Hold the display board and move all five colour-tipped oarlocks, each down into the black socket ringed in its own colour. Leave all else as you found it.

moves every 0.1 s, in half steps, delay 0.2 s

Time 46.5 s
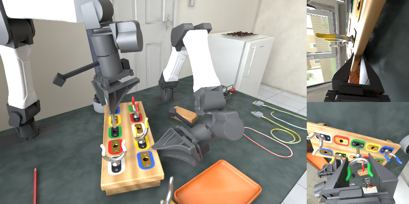C528 R470569369520597511442503581058 L502595347415534458531594513023

R513514505500500506500
R514522503500498508500
R513526502500500511500
R511530500500500511500
R511534497501500510500
R517534495502500493500
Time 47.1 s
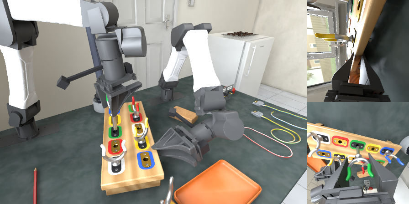C528 R471572370517598512441500581058 L502595347415534458531594513023

R527540494503500477500
R521556493503500475500
R517560495
R511550497503498483500
R506540500503498492500
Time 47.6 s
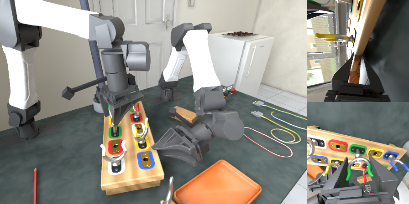C528 R471581369514598512442498581058 L502595347416534458531594513023

R506522500503498494500
R504518499
hold
hold
R504516499501498499517 L500510500500500494521
